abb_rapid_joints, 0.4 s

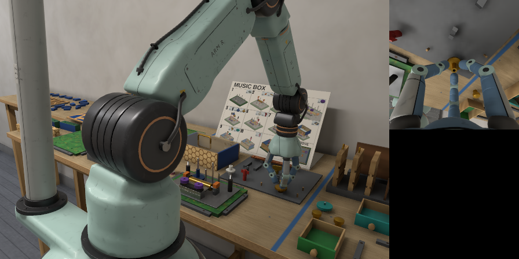R joints 4 43 97 0 37 85, 525 -34 43, 0 -1 -100, 2 -100 1, 23, tips 0 -19 147, 17 10 147, -17 10 147. Torso joints 322. Base. Camera -289 -337 466, 75 59 -30, 62 -78 1
MoveAbsJ [3.5,42.6,97.2,-0.2,36.5,85.2], vmax, fine, tool0;
g_MoveTo 23.1;
Set_thumb [0.0,-19.3,146.5];
Set_index [16.9,9.8,147.1];
Set_middle [-17.1,10.0,146.9];
Set_torso [321.9];
Set_base [0.0,0.0,0.0];

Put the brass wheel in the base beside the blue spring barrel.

g_MoveTo 9.8;
Set_thumb [0.0,-12.2,146.6];
Set_index [9.7,5.8,146.8];
Set_middle [-10.4,6.0,146.5];
Set_base [0.0,0.1,0.0];
